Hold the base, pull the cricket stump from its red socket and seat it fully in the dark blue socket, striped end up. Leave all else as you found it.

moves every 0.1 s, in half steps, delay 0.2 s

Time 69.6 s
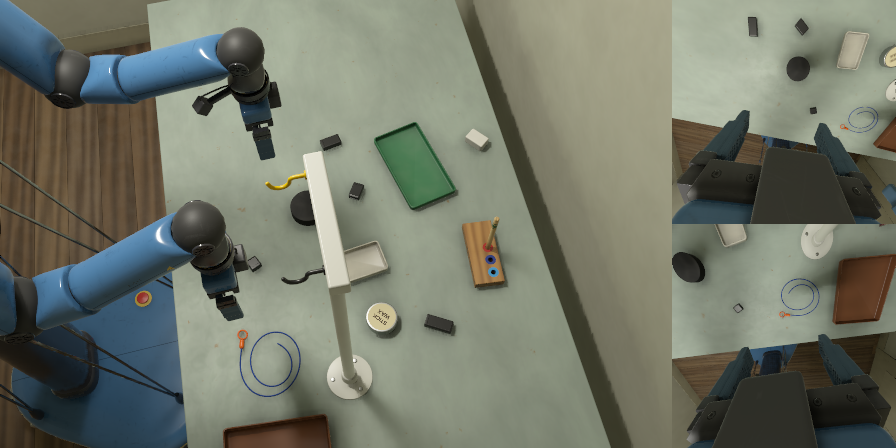C563 R440782363500600500523500403094e367749343 L451781439500600500523500403094e374741444

hold
B502501496
B507503485
B514507470
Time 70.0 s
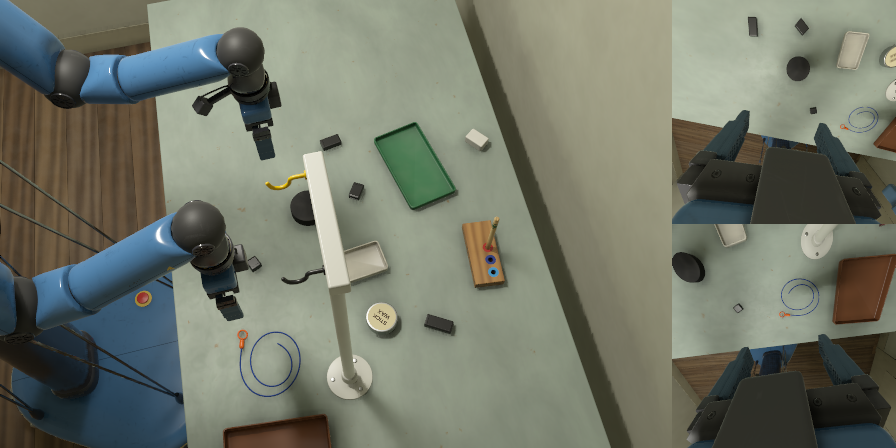C563 R440782362500600500523500403094e367749343 L451781439500600500523500403094e374741444

B521510457
B527511446
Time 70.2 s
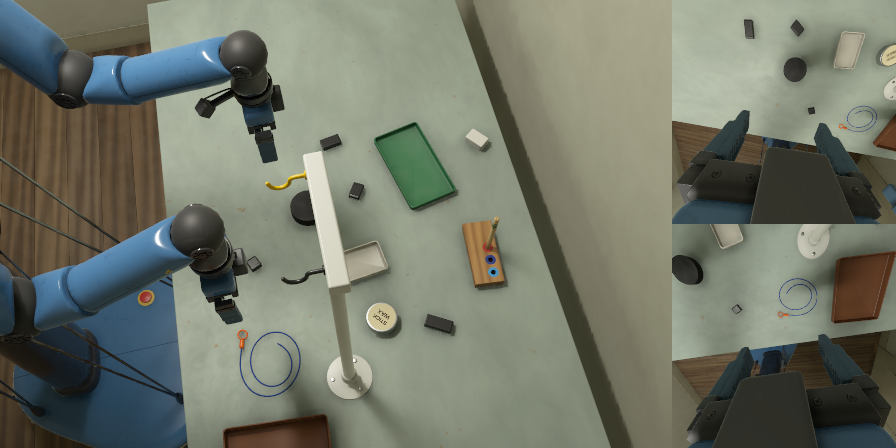C563 R441782360500600500520500402094e367749343 L454780436500600500520500402094e376741444

B531512437
B532514432
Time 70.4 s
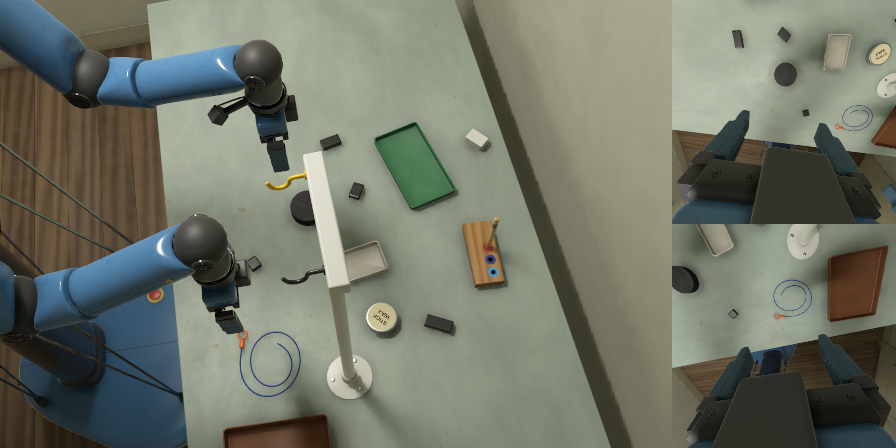C563 R443782355500600500513500401094e368749344 L461780430500600500513500401094e383741443

B533514431
B532513433
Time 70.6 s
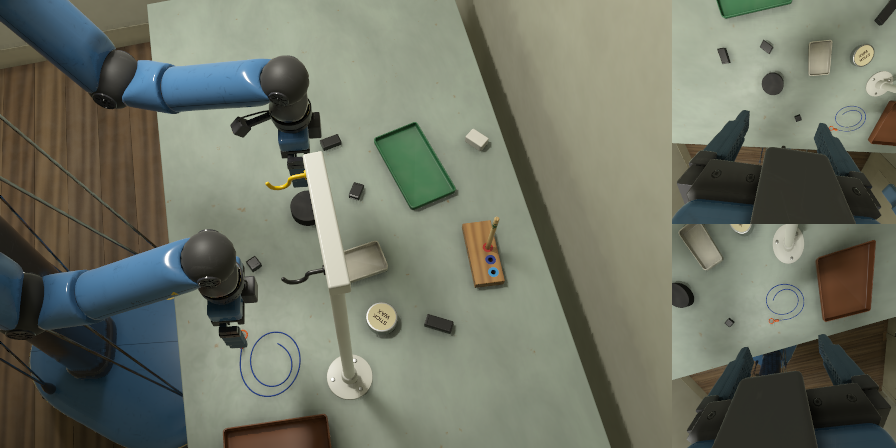C563 R446782349500600500502500400094e370749344 L472781422500600500502500400094e394741442

B529512438
B525511447
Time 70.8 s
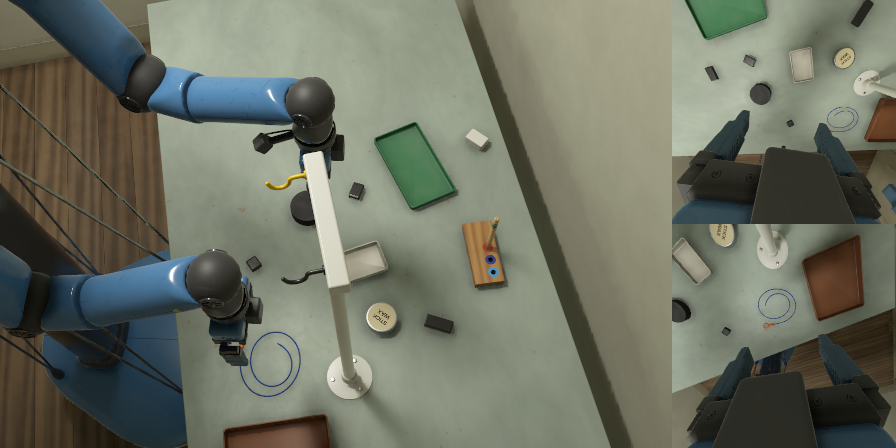C563 R447782341500600500492500400094e371749345 L481781411500600500492500400094e406741440

B520509458
B513506472
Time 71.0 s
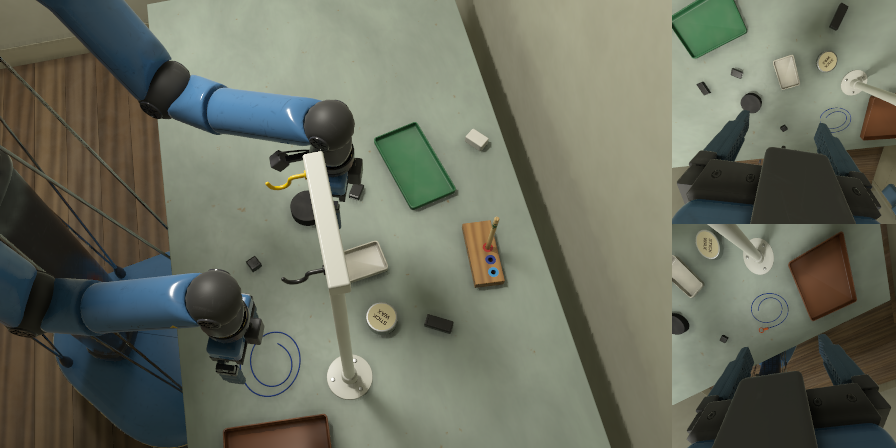C563 R448782335500600500483500402094e372749345 L488781401500600500483500402094e416741436

R496498501 B506503487
hold
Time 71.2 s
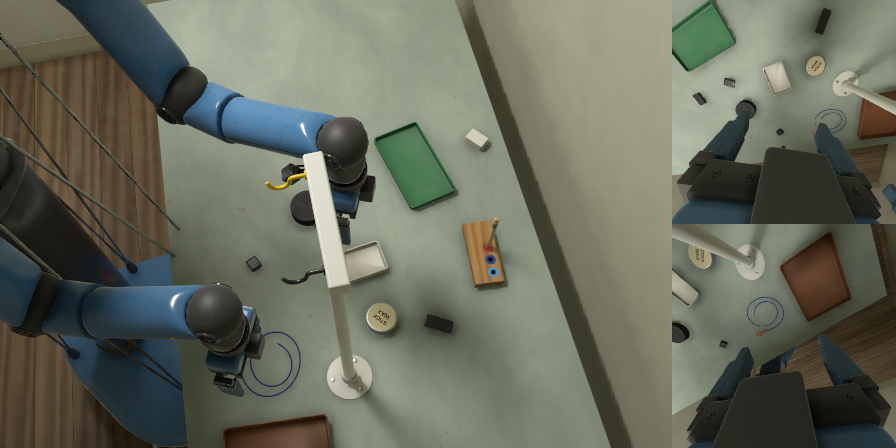C563 R448782330500600500477500403094e373749345 L492781394500600500477500403094e423741433

hold
hold
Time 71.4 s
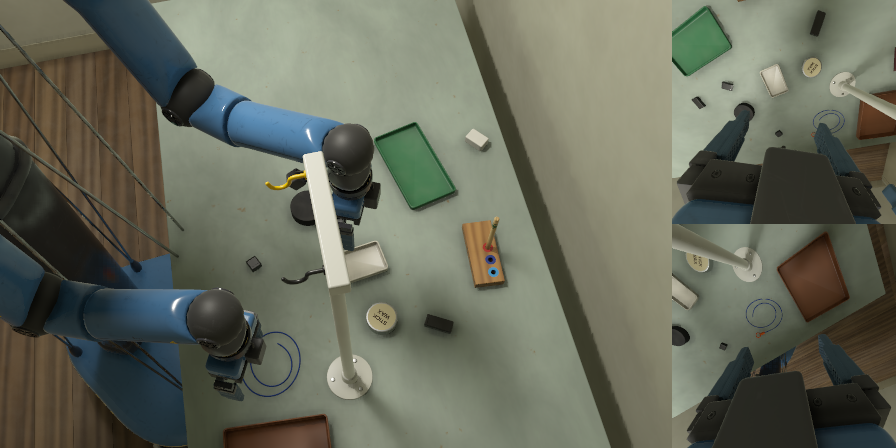C563 R448782329500600500476500403094e374749345 L493781392500600500476500403094e426741432

hold
hold
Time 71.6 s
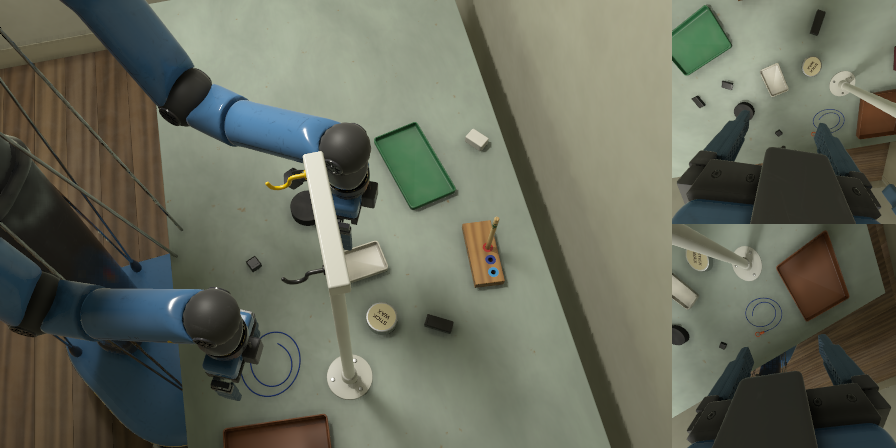C563 R447782330500600500476500403094e374749345 L492781393500600500476500403094e425741432

R514490520501498494460 L516492507497508496490
R524478542500494488460 L526482518493516493500
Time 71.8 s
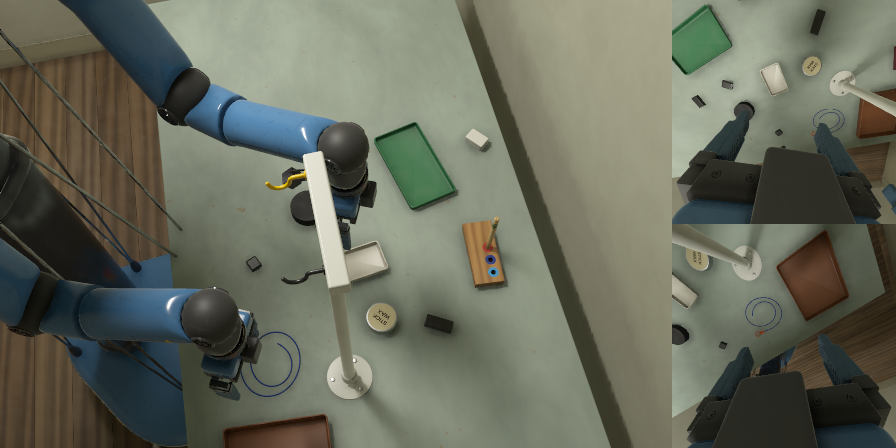C563 R447782330500600500476500403094e373749345 L492781393500600500476500403094e425741432

R536464565499492484460 L536472528490520492500
R545456577501490482500 L543464535488524492500
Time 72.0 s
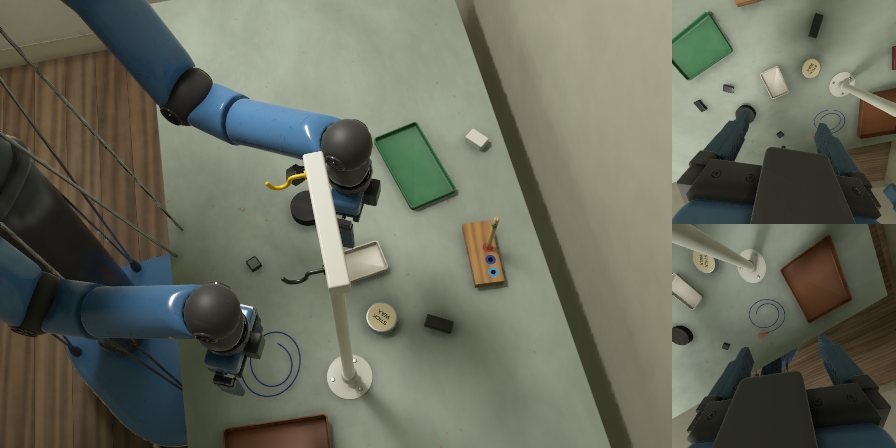C563 R450781332503600500477501403094e373749346 L494780394502600499472499404094e425741433

R553452582500490480460 L550462538488524490500
R557452579500492480465 L552464537490524490500
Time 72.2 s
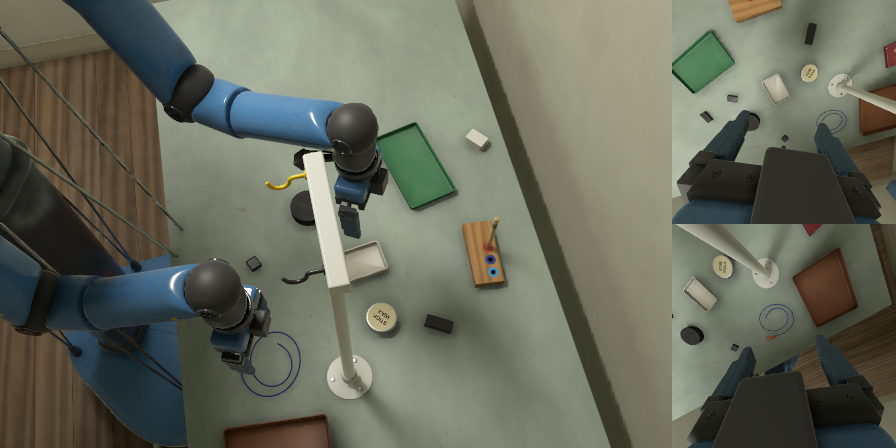C563 R454776340509600500481502402080e374749346 L499776397505600494464496407091e427740434

R561452576502490479500 L551464533490524490500
R564452574503490481500 L551462533490524490500
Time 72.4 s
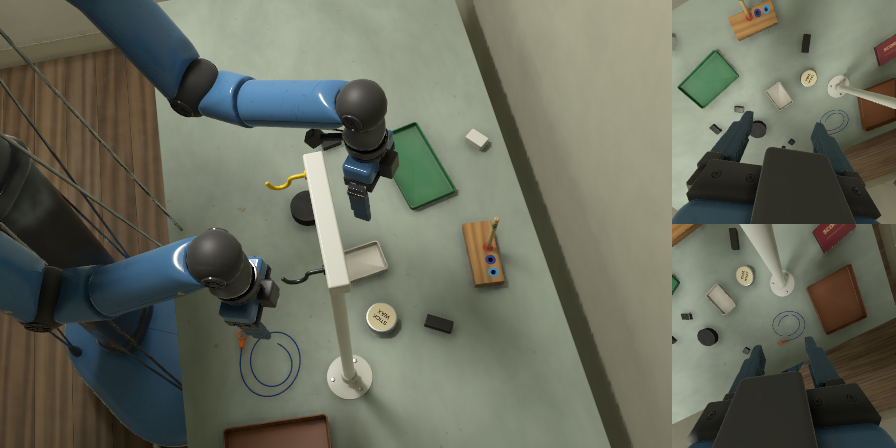C563 R460771349517599500484503401051e377748347 L504772401508599489455493411084e429740436

R566450571501492482500 L549464534490524492500
R567448569500490480500 L549462534488524492500
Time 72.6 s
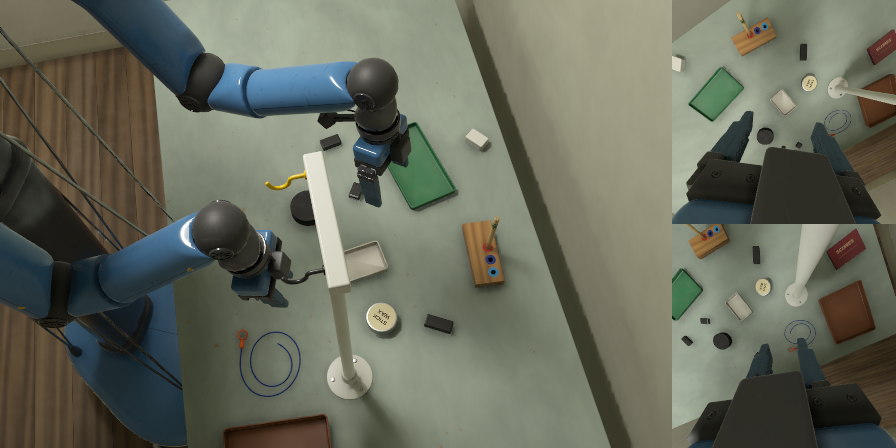C563 R467766357524597501488504401038e381748348 L510768405510598484447492416084e432739438

R569450567500490480500 L549462534488524490500
R573450564500490480500 L549462534490524490500
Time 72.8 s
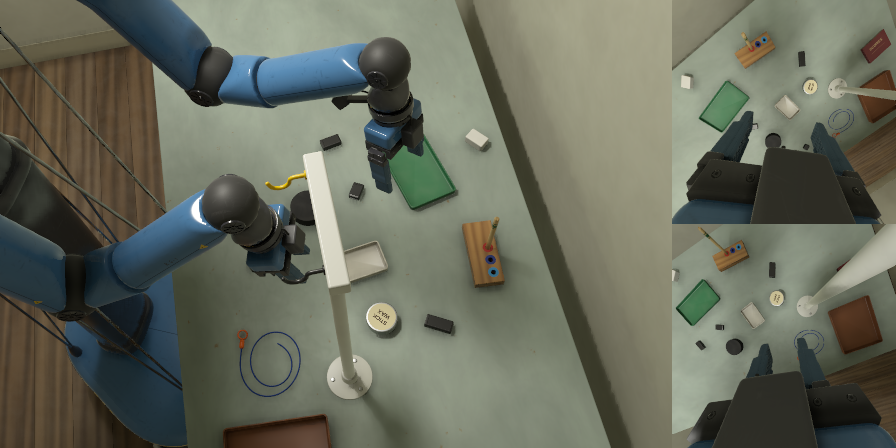C563 R474760365531595502492505400038e387746351 L515764408511597479439490422084e436737439

R576450561500490480500 L548462532490524490500
R578450559500490480500 L550460531488524490500
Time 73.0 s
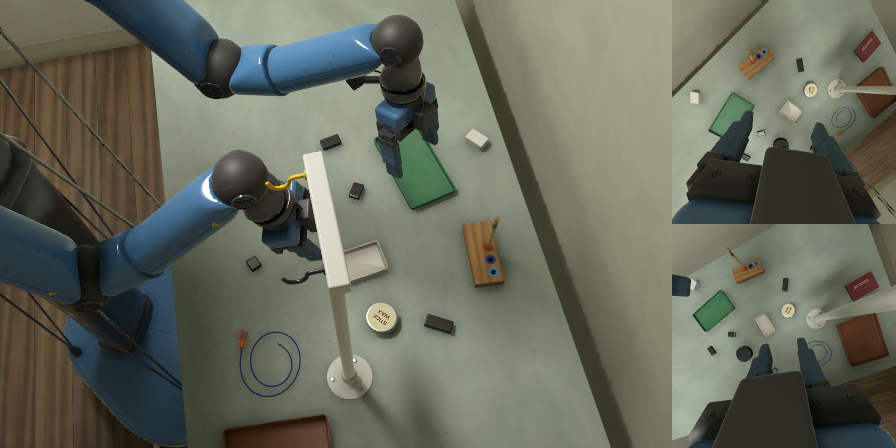C563 R482755372538592503496505400038e393745353 L521760412513596474431489428084e440735442

R579452555503492481500 L550460530488524490500
R583452552503492481500 L550460530490524490500
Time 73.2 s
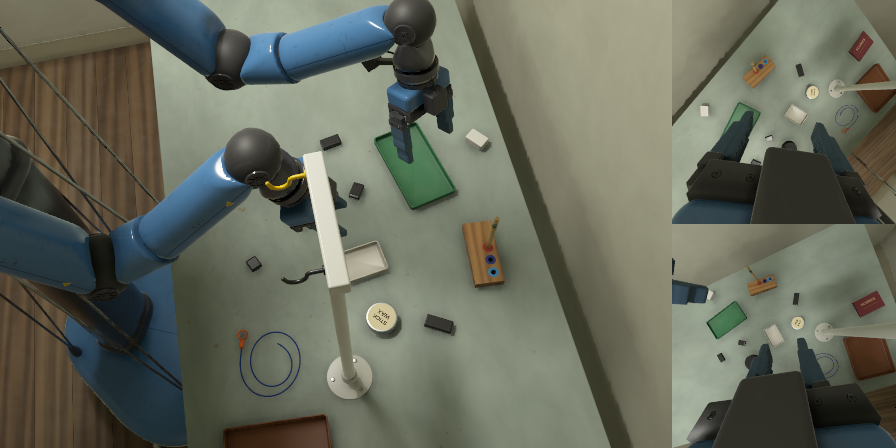C563 R491749379545589504500505400038e399742357 L526756416513594468424489436084e444732444

R586452547500490480500 L550460530490524490500
R587452545500490478500 L550460528488524490500
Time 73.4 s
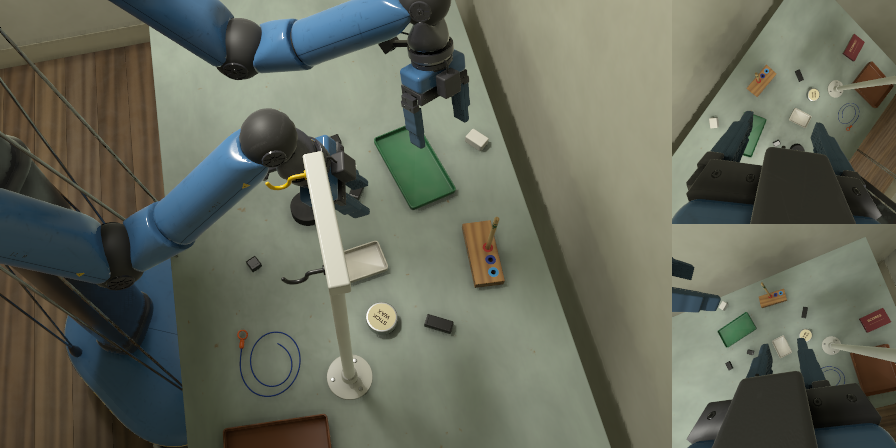C563 R500744385551586507503506400038e405739360 L532751419514592463418489444084e449729446

R589454541500490480500 L551460525488524490500
R592456538500490480500 L551458523490524490500
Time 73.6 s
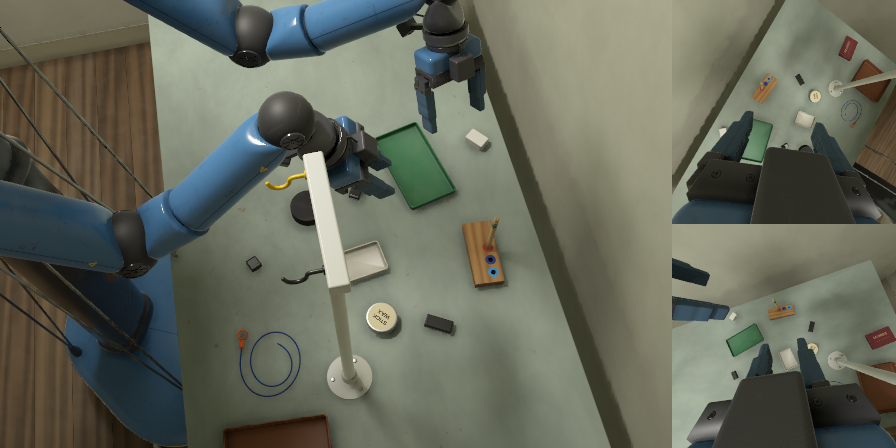C563 R510739391557582508508505400038e411735363 L538747422513590458413490452084e454725449

R596458533500490480500 L552456519490524490500
R595460530500490480500 L553458513488524490500
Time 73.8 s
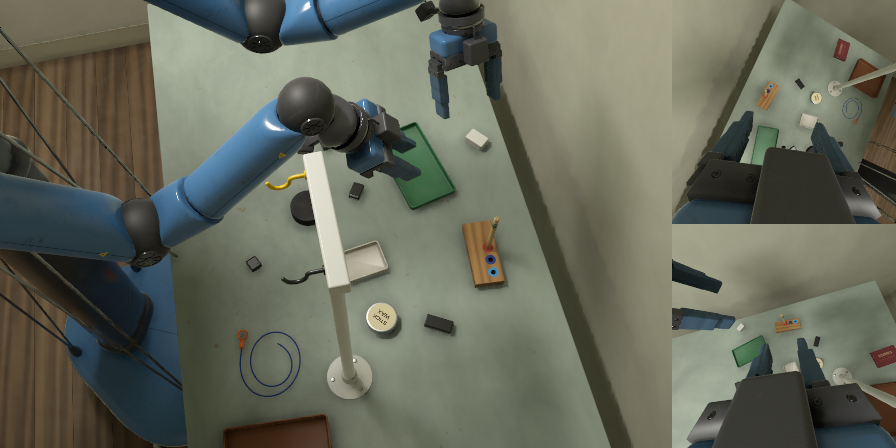C563 R520734395562577511512504401038e417731365 L543742425512587453408492461084e460719452

R589464522500492480500 L551462501488524490500
R580468518500492480500 L543466490490524490500
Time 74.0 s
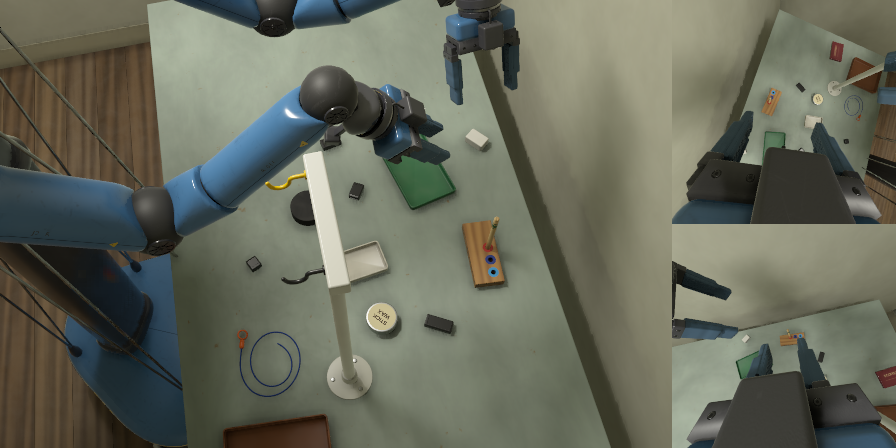C563 R530730399567573513516503401038e423726367 L549738427511585448405494470084e465713454

R563476511501492482500 L527478479492520491500
R543482504501492484500 L512488475493516493500
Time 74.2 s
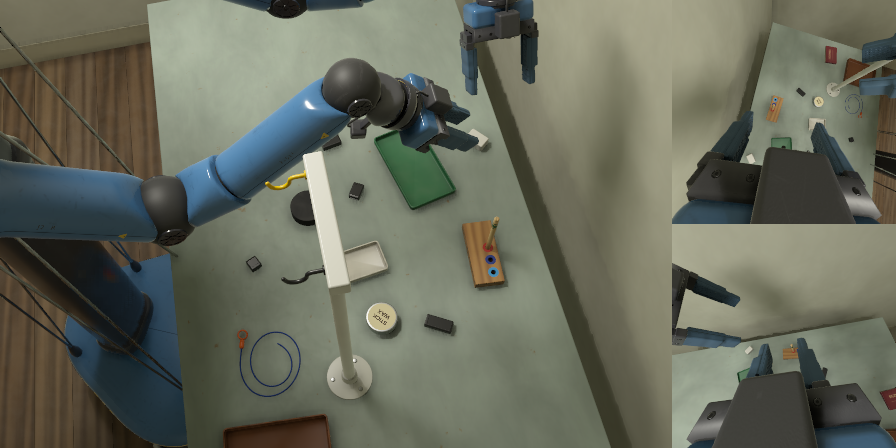C563 R540726402572568515519502402038e428721369 L555734426508582443402496480084e471704456

R522490500500496490500 L501494484495510495500
hold
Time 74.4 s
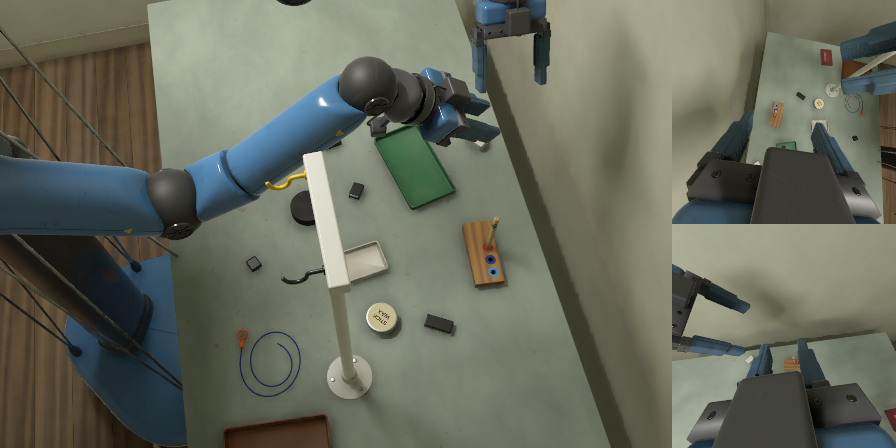C563 R547723403576563518522501402038e431718369 L557732424506580440401498487084e474698456

hold
L500500500
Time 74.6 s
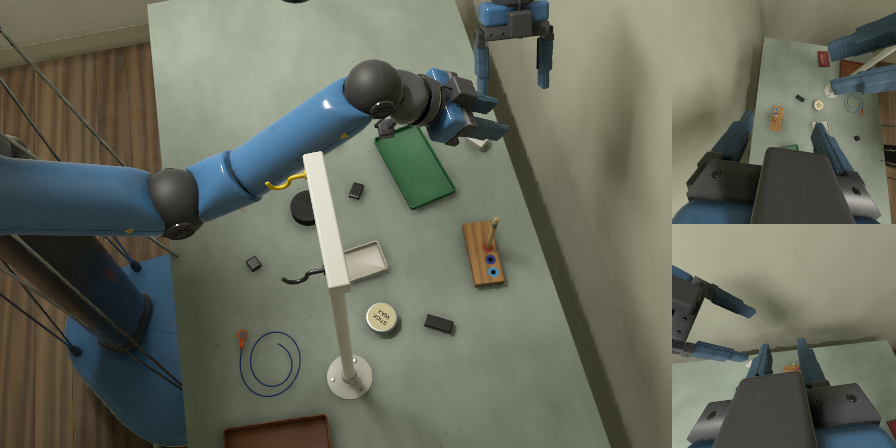C563 R548723403577561518523500403038e432717369 L558732423506579439400500490084e475696455

L500500500
hold
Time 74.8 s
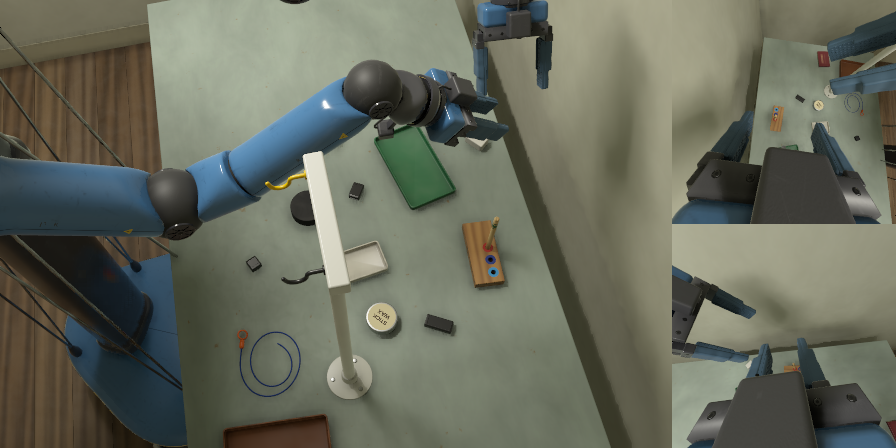C563 R548723403577561518523500403038e432717369 L557731423506579439400500490084e475696455

hold
hold
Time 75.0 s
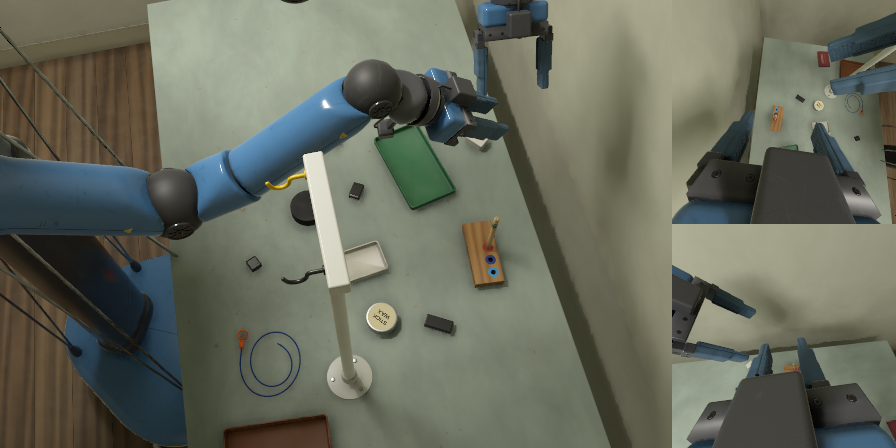C563 R548723403577561518523500403038e432717369 L557732423506579439400500490084e475696455

hold
hold
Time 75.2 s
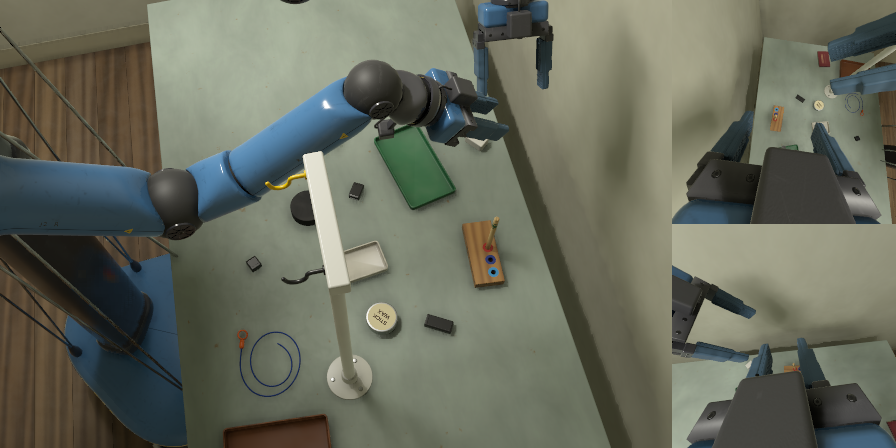C563 R548723403577561518523500403038e432717369 L558732423506579439400500490084e475696455

R498498500
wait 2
R498500498 L498498498
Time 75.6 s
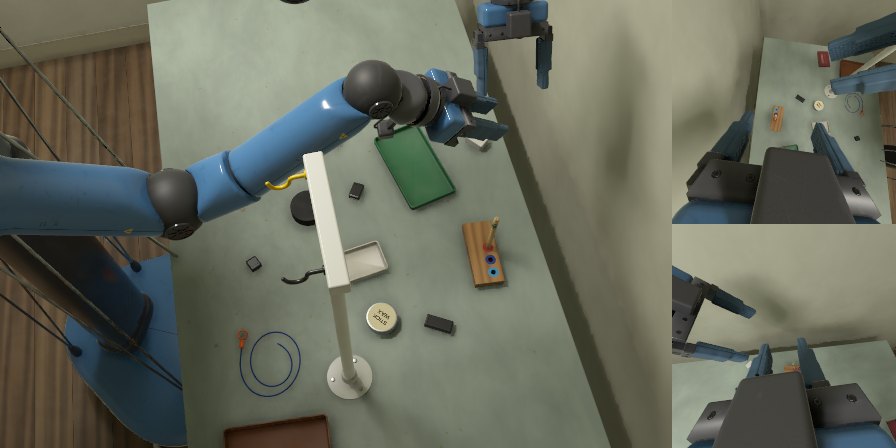C563 R548723403577561518523500403038e432717369 L557732423506579439400500490084e475696455

hold
hold
L500500500
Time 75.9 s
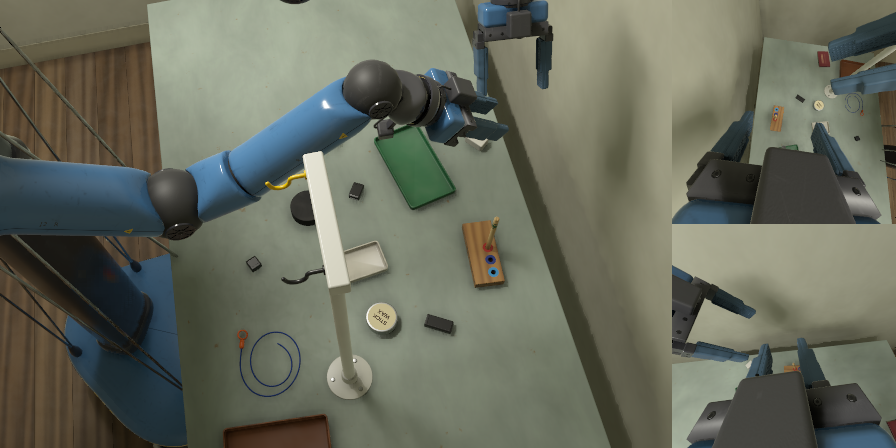C563 R548723403577561518523500403038e432717369 L557732423506579439400500490084e475696455

R500504500 L500506500
R500512502e500514500 L500512500e500512500
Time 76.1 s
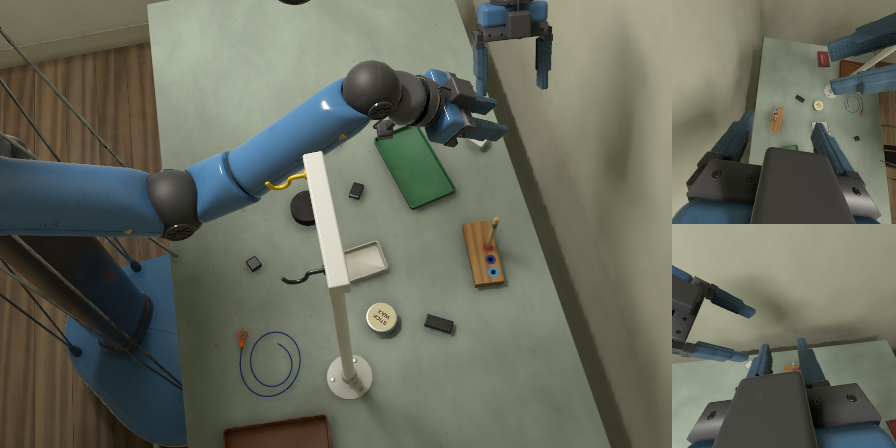C563 R548723403577561518523500403038e432717369 L557732422506579439400500490084e475696455

R500520500e500524500 L500518500e500522500
R500526500e500530500 L500524500e500528500
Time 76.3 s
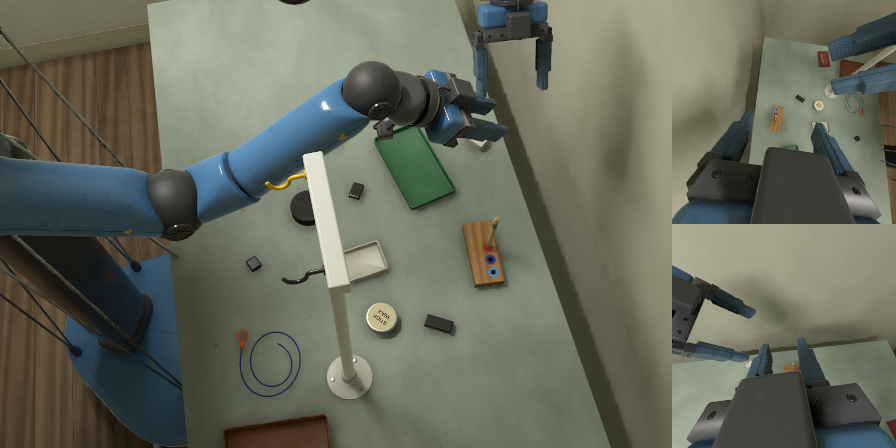C563 R548723403577561518523500403038e432717369 L557732422506579439400500490084e475696455

R500528500e500532500 L500530500e500532500
R498536500e500538500 L498538500e500538500
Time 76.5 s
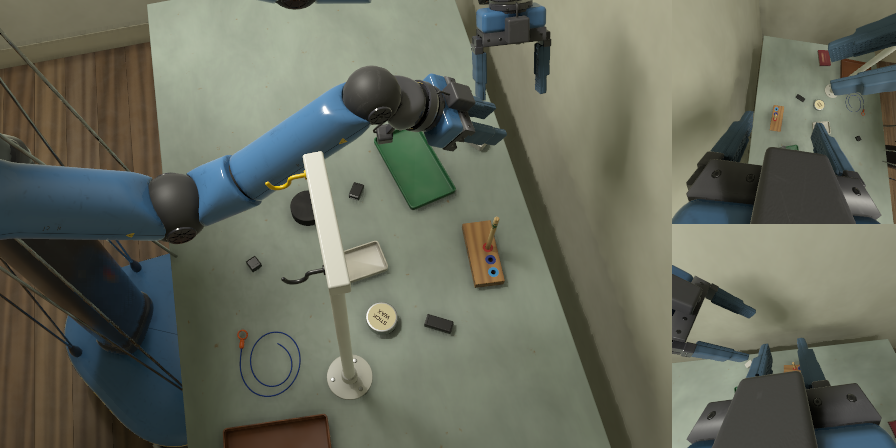C563 R548726403577561518523500403038e432720369 L557735423506579439400500490084e475699455

R498542500e498542500 L498542500e500540500
R500548500e498544498 L500546500e500542500
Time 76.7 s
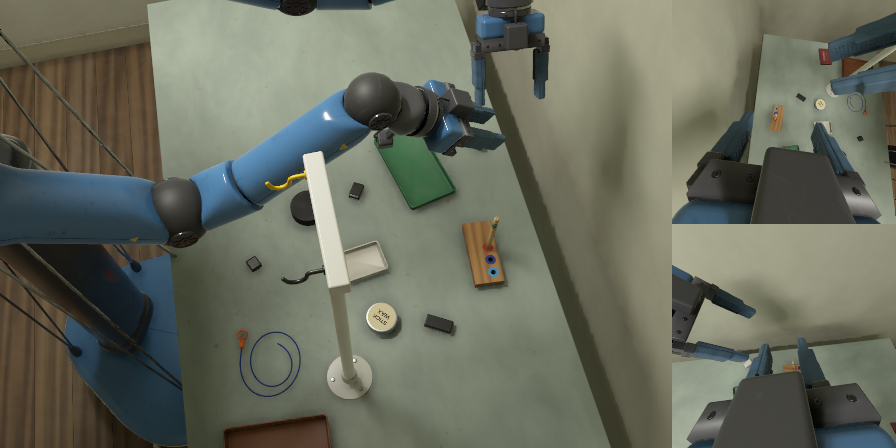C563 R548730403577561518523500403038e432723369 L557739422506579439400500490084e475702455

R500550500e498546498 L500548500e500542500
R500546500e498544498 L500546500e500542500
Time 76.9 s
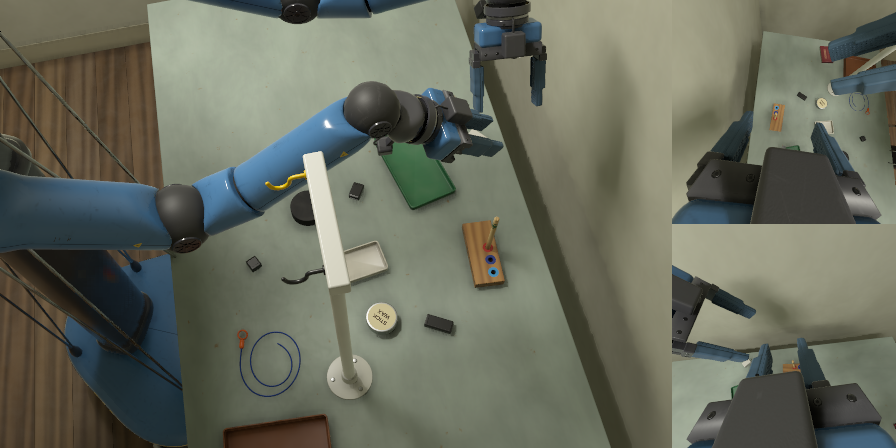C563 R548735403577561518523500403038e432728369 L557744423506579439400500490084e475707455

R500542500e498542498 L500544500e500542500
R498540500e500542500 L498540500e500542500
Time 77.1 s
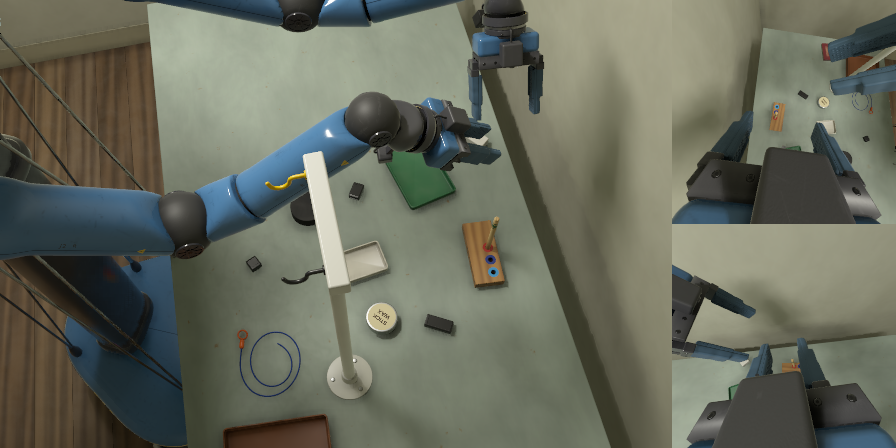C563 R548741403577561518523500403038e432733369 L557749423506579439400500490084e475712455

R498538500e500542500 L498538500e500542500
R498538500e500542500 L500538500e500540500
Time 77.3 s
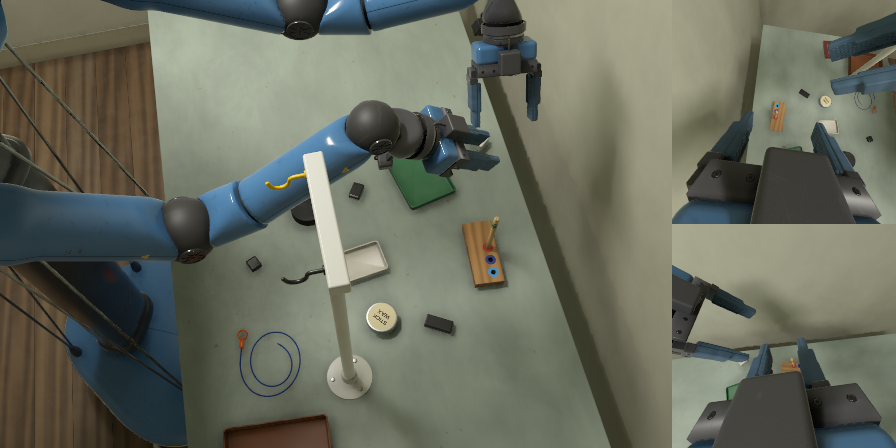C563 R548745403577561518523500403038e432737369 L557754423506579439400500490084e475716455

R500540500e500542500 L500540500e500540500
R500542500e500542498 L500542500e500542500
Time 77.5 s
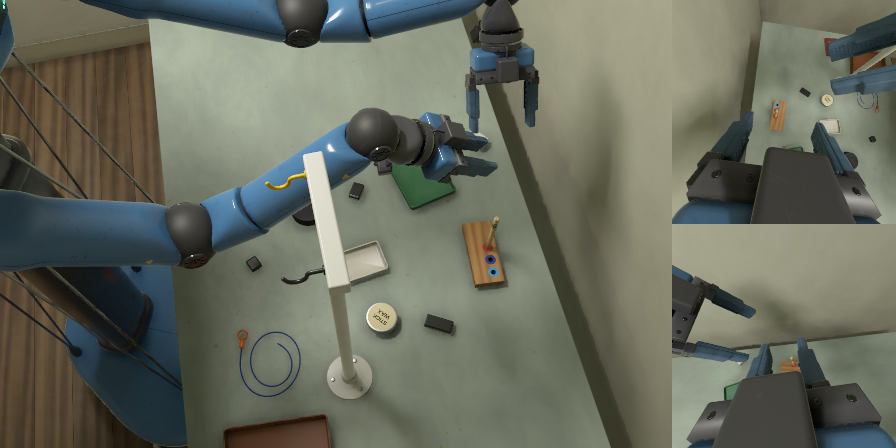C563 R548750403577561518523500403038e432742369 L557759423506579439400500490084e475721455

R500544500e500542498 L498544500e500542500
R500538500e500540500 L498536500e500540500
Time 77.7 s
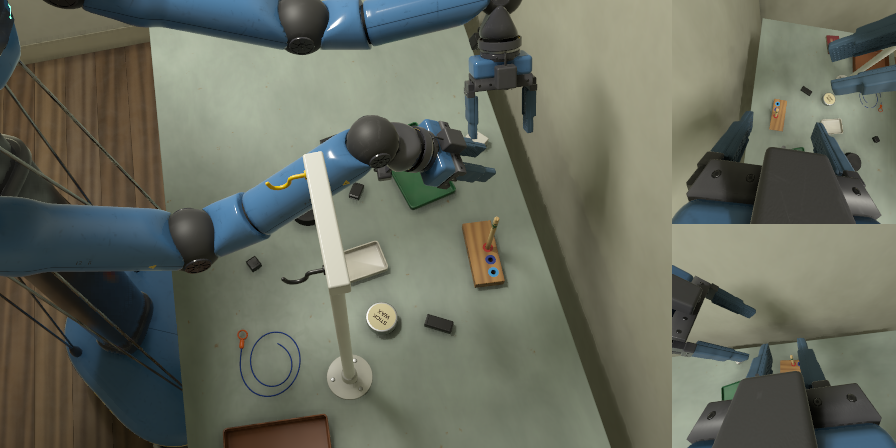C563 R548754403577561518523500403038e432747369 L557763423506579439400500490084e475726455

R500538500e500540500 L500536500e500540500
R498536498e500542500 L500538500e500540500
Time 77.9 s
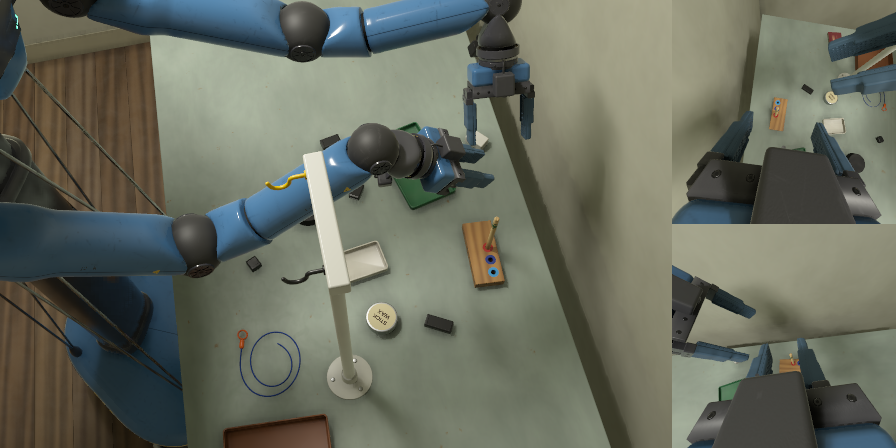C563 R548759403577561518523500403038e432751369 L557768423506579439400500490084e475730455

R498540498e500542498 L498542500e500542500
R500540500e500542500 L500540500e500540500
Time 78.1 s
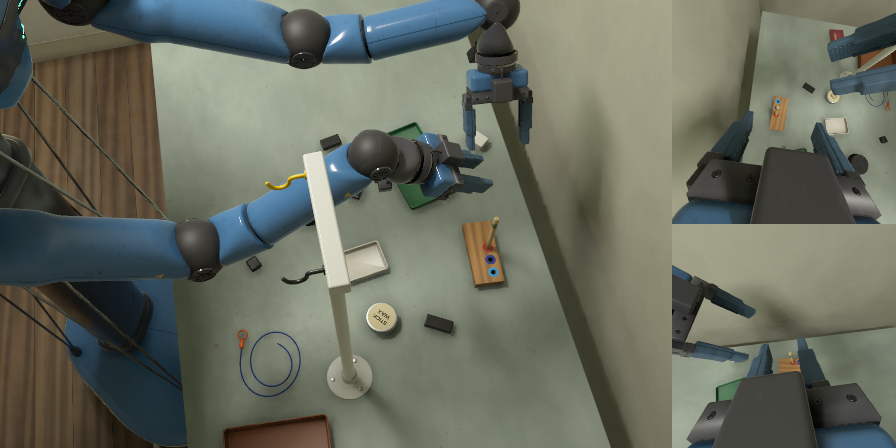C563 R548764403577561518523500403038e432756369 L557772423506579439400500490084e475735455

R500544500e500542500 L500542500e500542500
R500542500e500542500 L500542498e500542500
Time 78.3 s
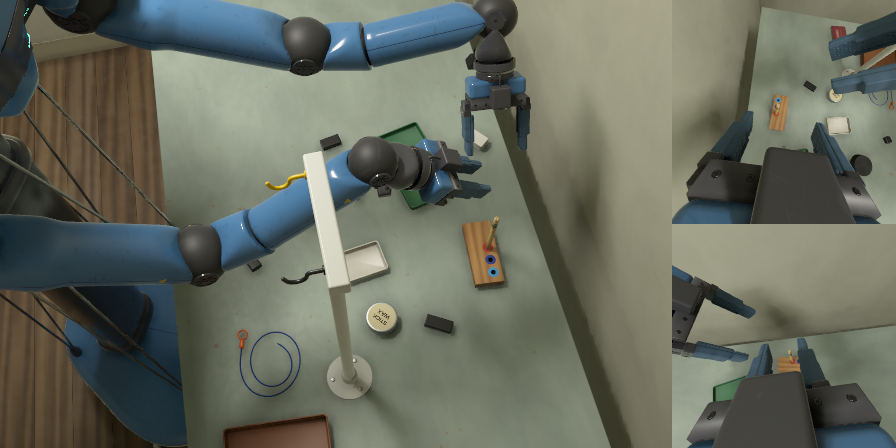C563 R548768403577561518523500403038e432760369 L557777423506579439400500490084e475739455

R500540500e500542500 L498540498e500542500
R498540500e500542500 L498540500e500540500
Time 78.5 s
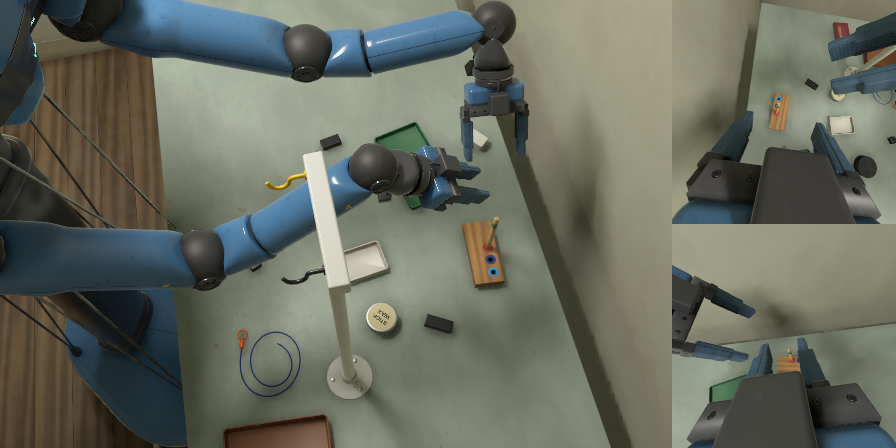C563 R548773403577561518523500403038e432765369 L557782423506579439400500490084e475744455

R498540500e500542500 L500540500e500540500
R500538500e500542500 L500538500e500540500
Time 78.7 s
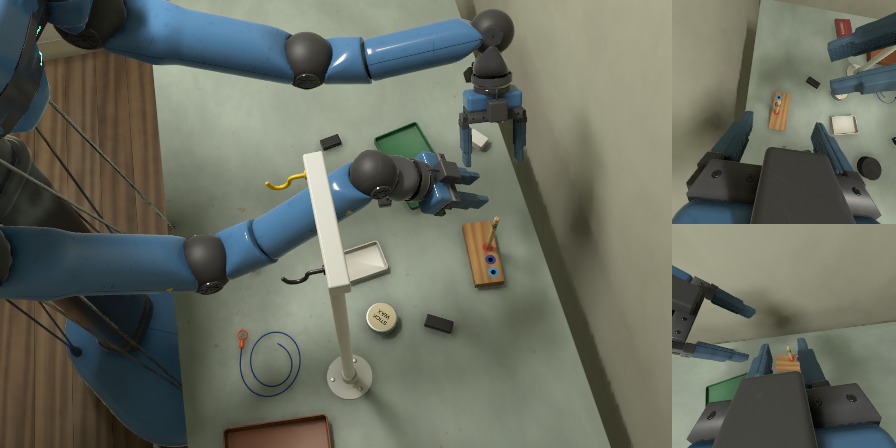C563 R548778403577561518523500403038e432770369 L557786423506579439400500490084e475749455

R500540500e500542500 L500540500e500542500
R500542500e500542500 L500542500e500542500
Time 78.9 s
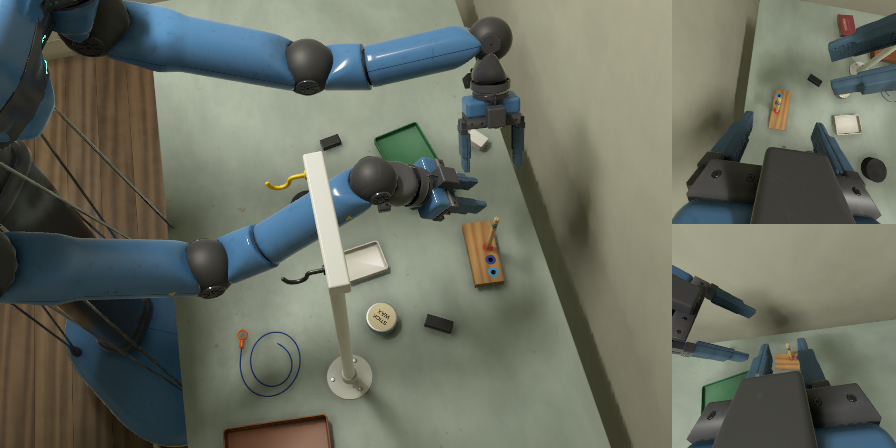C563 R548782403577561518523500403038e432774369 L557791423506579439400500490084e475753455

R498540500e500542500 L498540500e500542500
R498538500e500542500 L498540500e500540500
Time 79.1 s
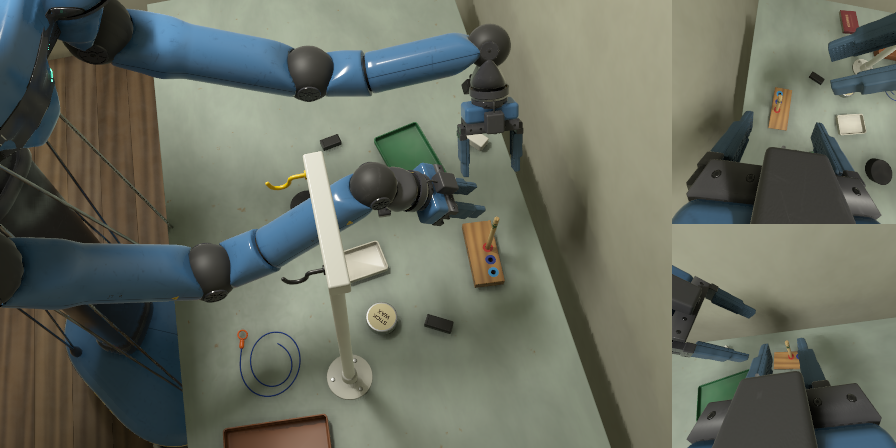C563 R548787403577561518523500403038e432779369 L557796423506579439400500490084e475758455

R500540500e500542500 L500540500e500540500
R500542500e500542500 L500540500e500542500
